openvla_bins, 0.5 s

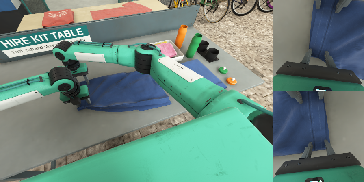R -314 -46 669, 3 64 77, -96 24 -16, 43. L -276 63 591, -3 51 86, 96 -23 17, 45. Base. Camera 542, 0 -58 -82

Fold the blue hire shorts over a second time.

128 131 131 128 128 128 100 128 131 133 128 128 128 98 128 128 128
